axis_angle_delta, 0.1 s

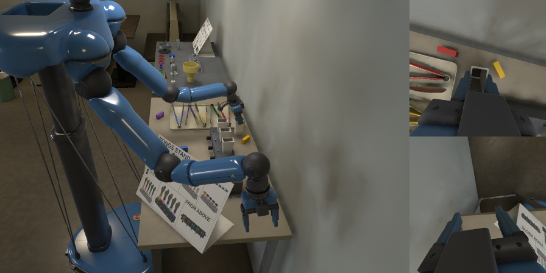R 592 -549 256, 17 -12 -98, -98 -1 -17, 79. L 715 279 107, 34 2 -94, 7 -100 0, 35. Base. Camera 328 -1095 992, 11 81 -58, 99 -11 4

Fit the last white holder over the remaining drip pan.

right position: -0.1 0.0 0.0
left position: -0.2 -2.4 2.7; rotation: 0.60 -0.55 -0.58 0.9; gripper: 0.0
base: 0.0 0.0 0.0
